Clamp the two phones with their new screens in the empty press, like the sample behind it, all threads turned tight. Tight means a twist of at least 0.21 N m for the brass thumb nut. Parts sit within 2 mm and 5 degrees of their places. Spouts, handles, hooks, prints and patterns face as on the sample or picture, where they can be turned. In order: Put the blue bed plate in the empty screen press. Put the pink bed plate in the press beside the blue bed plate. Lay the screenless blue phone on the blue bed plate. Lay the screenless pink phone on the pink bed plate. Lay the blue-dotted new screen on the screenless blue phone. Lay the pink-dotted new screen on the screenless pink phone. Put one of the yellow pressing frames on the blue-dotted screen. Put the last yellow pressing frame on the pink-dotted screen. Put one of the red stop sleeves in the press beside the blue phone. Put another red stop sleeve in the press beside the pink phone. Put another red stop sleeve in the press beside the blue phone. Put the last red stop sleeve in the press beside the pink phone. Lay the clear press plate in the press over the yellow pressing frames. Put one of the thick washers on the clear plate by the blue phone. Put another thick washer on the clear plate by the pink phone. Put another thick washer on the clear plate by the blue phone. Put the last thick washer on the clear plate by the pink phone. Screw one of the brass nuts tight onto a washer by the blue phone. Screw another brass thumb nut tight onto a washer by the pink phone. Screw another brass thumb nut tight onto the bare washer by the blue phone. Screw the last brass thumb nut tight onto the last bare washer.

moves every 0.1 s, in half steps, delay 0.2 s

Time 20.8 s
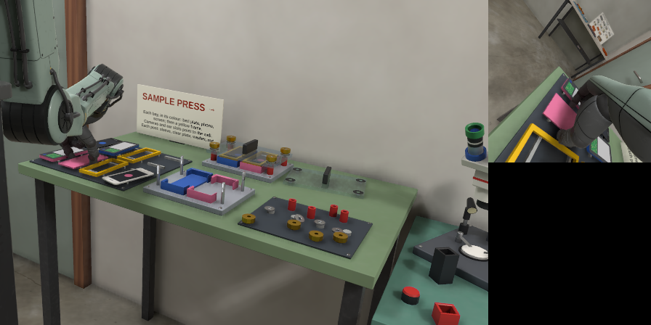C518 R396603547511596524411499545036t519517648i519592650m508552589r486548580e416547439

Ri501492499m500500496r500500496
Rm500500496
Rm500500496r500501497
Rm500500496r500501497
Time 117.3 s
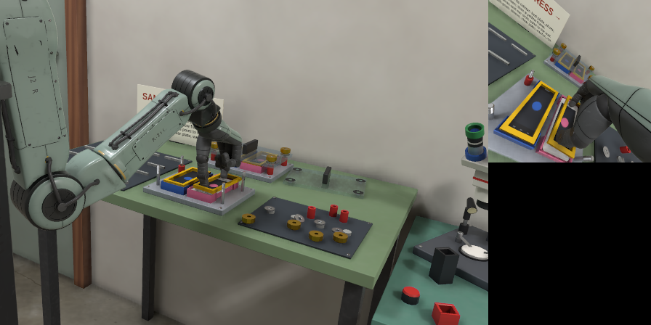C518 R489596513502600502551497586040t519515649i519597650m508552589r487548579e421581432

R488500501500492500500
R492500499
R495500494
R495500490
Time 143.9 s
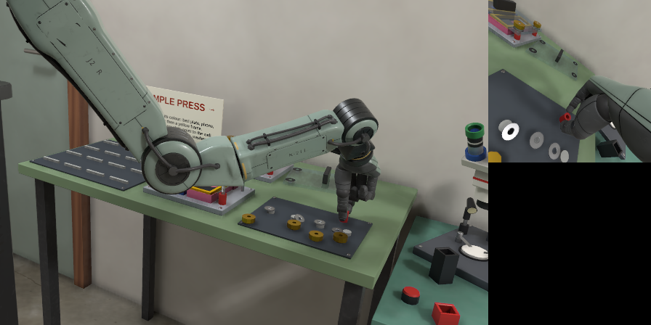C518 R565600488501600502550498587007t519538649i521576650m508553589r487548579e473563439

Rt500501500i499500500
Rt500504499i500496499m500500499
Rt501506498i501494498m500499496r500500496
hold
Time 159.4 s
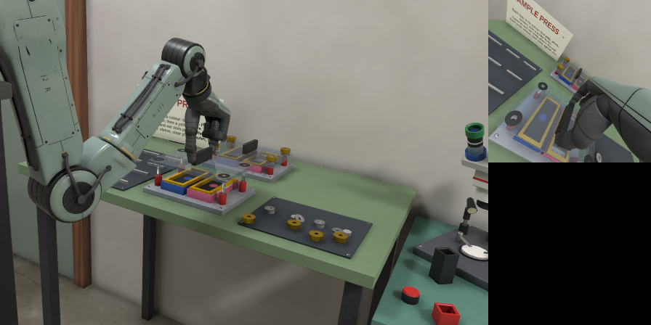C518 R481581515500600500547500589047t520511649i520601650m508554576r486552567e427580438

R500498500
hold
hold
hold
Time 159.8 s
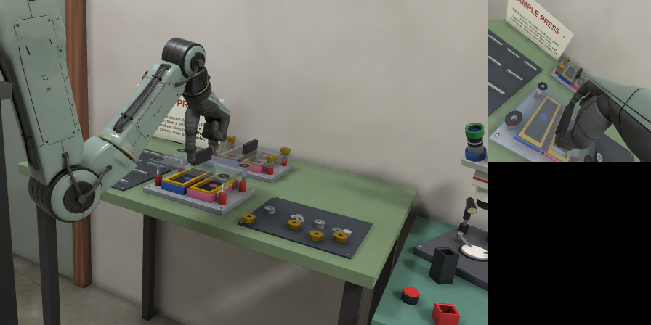C518 R481581515500600500546500589047t520511649i520601650m508554576r486552567e427580438

R500500500
R502504500502500500500
R502506500
R500506500
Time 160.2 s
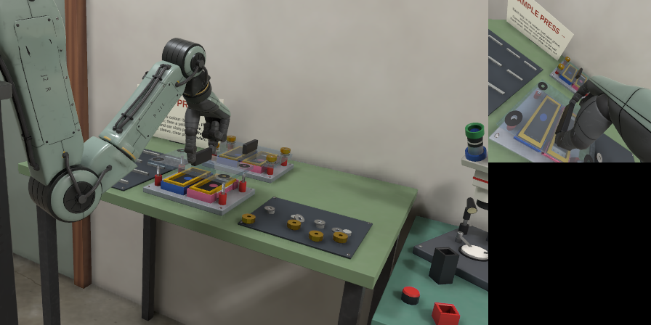C518 R481582515500600500546500589047t520511649i520601650m508554576r486552567e427580438

R498506500
R500504500
hold
R500500498
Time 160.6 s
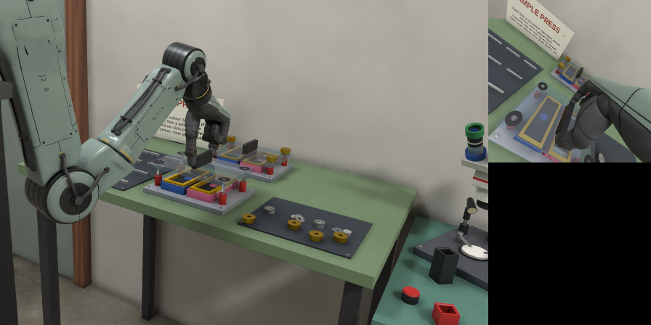C518 R481584515500600501546499589047t520511649i520601650m508554576r486552567e425581437

hold
hold
hold
hold
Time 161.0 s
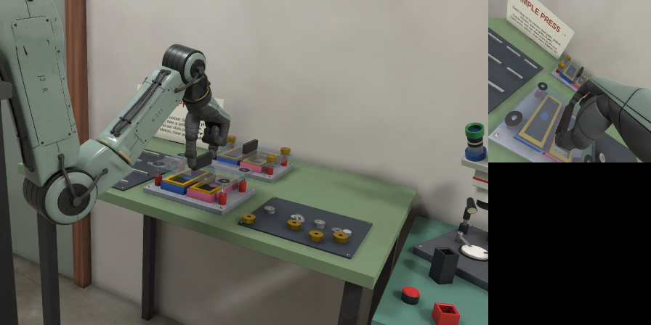C518 R481584515500600501546499589047t520511649i520601650m508554576r486552567e425581437

R500496500
hold
hold
hold
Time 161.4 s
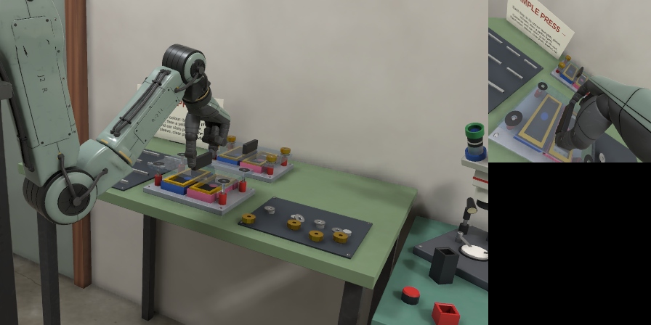C518 R481584515500600501546499589047t520511649i520601650m508554576r486552567e425581437

R500508500
R500518500
R498518500
R498512500
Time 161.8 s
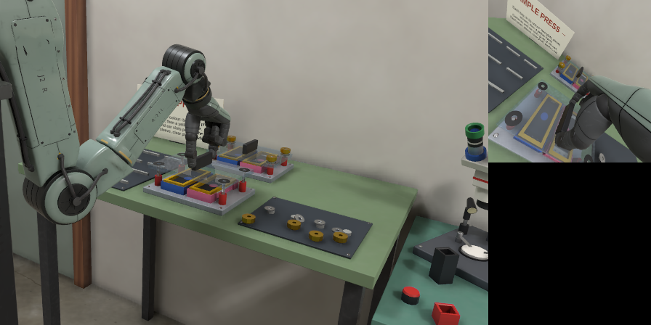C518 R481586515500600501546499589047t520511649i520601650m508554576r486552567e424581436

R500510500
R500508500
R500504500
hold
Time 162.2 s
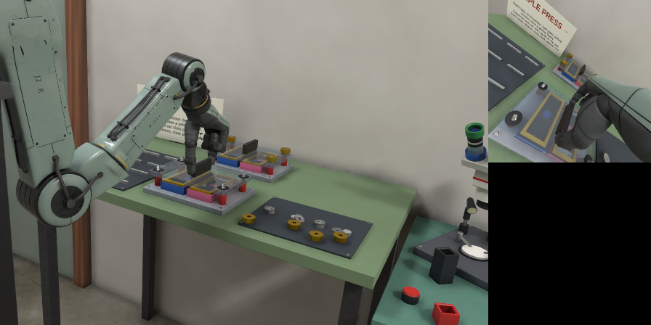C518 R481589515500600501546499589047t520511649i520601650m508554576r486552567e423581434

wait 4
R500500498
hold
hold
hold
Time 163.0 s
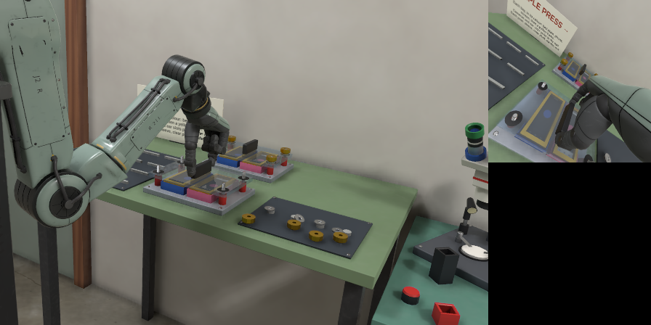C518 R481590515500600501546499589047t520511648i520601650m508554576r486552567e423581434

R500502500t500507500i500493500
Rt501500500i500500501
Rt500499500i500501500
hold
Rt500499500i500500499
Rt500499500i500501500
Rt500495500i500505500m500500501r500500501
Rt500494500i500507500m500499506r500498505
Rt500496500i500504500m500499507r500499506
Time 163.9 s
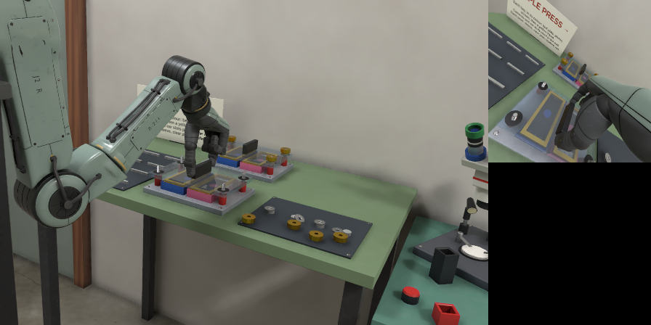C518 R481590515500600501546499589051t520509648i520603650m508554576r486552567e422581434

Ri500501500m500500507r500499506
R500490500i500499500m500500507r501499506
R500474500m500499506r501499505
R500464500m500499505r501498505
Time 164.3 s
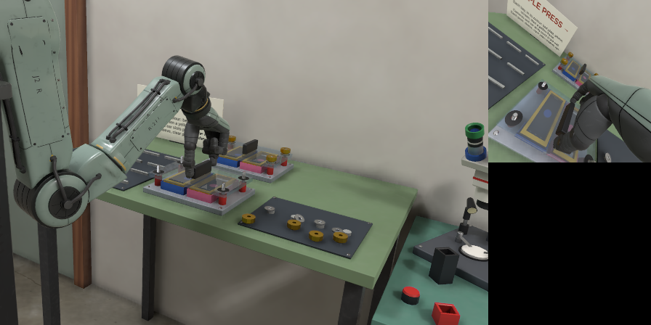C518 R481590515500600501546499589058t519504649i520609650m508553583r486550573e422581434

R500462500r500499503
R500472500
hold
R500498500
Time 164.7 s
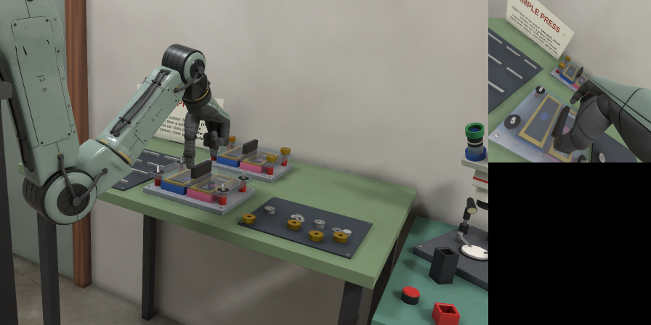C518 R481583515500600501546499589057t519504648i520608650m508552589r487548579e426581437

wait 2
Ri500501500
Rt500496501i500505501
Rt500490500i500510500
Rt500486500i500511500
Rt500487498i500511498
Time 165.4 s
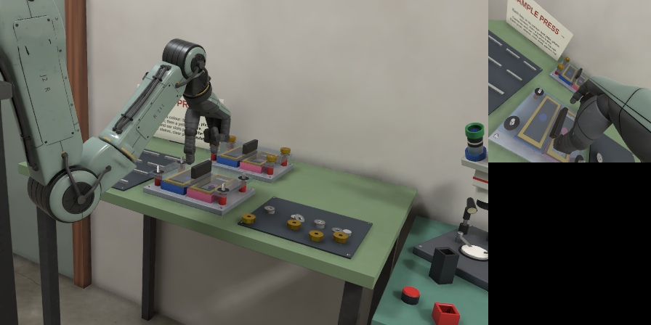C518 R481581515500600501546499589059t519503649i520610650m508552589r487548580e426580438

hold
Ri500504499
Rt500499500
hold
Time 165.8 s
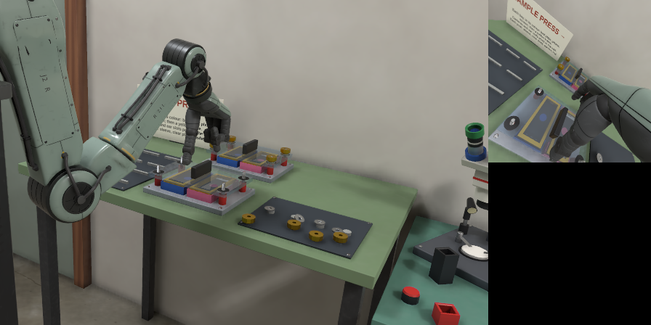C518 R481581515500600501546499589082t519487648i519624649m508552589r487548580e426580438

R502500500
R510496495
R523494487t500507502i500498501
R544496475t500510501i500495501
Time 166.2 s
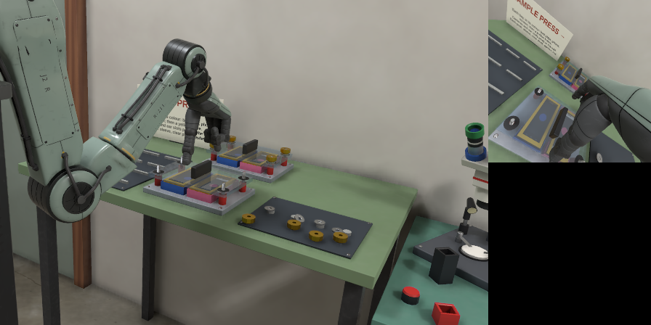C518 R482581515500600501546499589083t519487647i519625648m508552589r487548580e427580438

R561500465t500512501i500492502
R572506460500502500500t500511500i500491501
R578510455t500510500i500493499
R582512455500502498500t500510500
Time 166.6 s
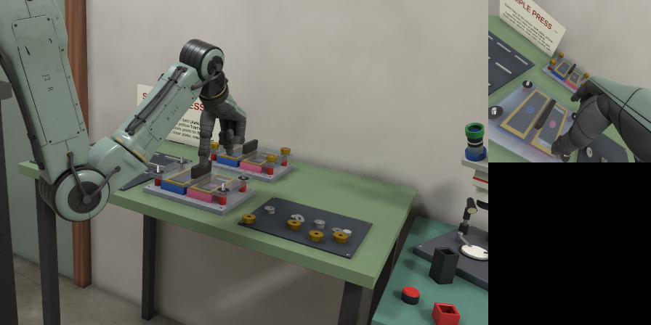C518 R494581508500600501547499588064t520500649i520612652m508552589r487548580e432579439

R580516455t500509498
R578526457500502498500t500510491i500498499
R572538460t501511485i500494500
R559546465500502498500t502510482i500490496
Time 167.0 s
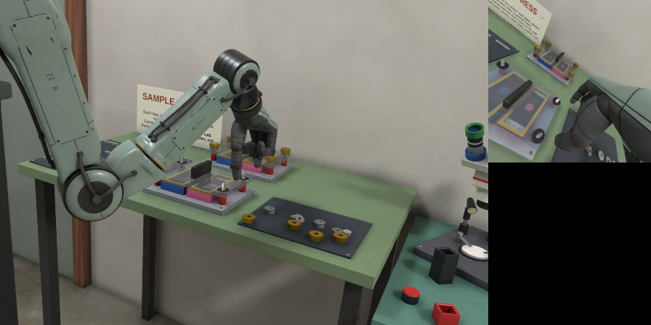C518 R510584499500600501547499588051t520511648i520609650m508552589r487548580e438578438

R543546473i500489490
R527536485500502498500t501506494i501490485
R511524495t501506498i502491484
R504514498i502491490
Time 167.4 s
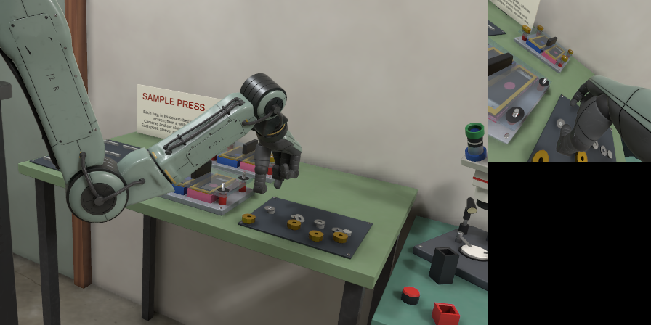C518 R523595492500600502549498587031t522523629i520594640m508552589r487548580e441578436

R502506498t500501500i500499500
Rt500501500i499501504m500500499r500500499
Rt499495500i500498499m500500501r499500500
Rt500499500i501498496r500500501
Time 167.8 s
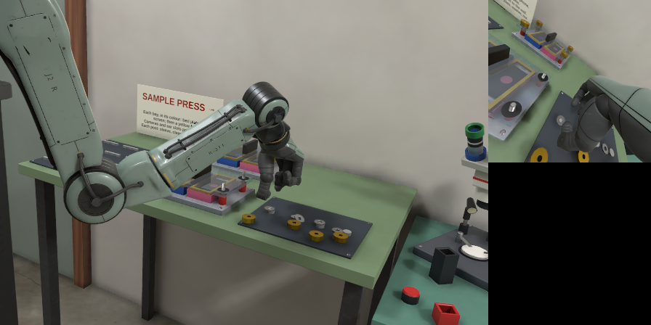C518 R524597492501600501549498587024t522527629i522589633m508552589r487548580e440578435

Rt500503500m500500501r500500501
Rt500504500i500498499
Rt500499500i500499500r500500499
Rt500501499i500496499m500500498r500500498
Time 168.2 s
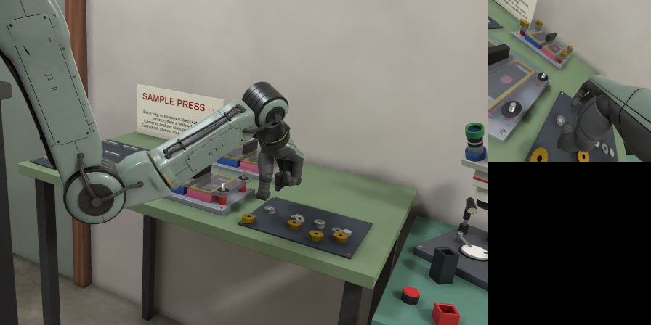C518 R524597492501600501549498587023t522527629i522587630m508552590r486548580e440578435

Rt501500500i500499500m500500499r500500499
Rt501500500
Rt500503500i500497500m500500499r500500499
Rt499500500i500500501m500500501r500500501
Rt500503499i501497499m500500499r501500500
Rt500500501i500500501m500500501r500500501
Ri500499500
Ri500501500
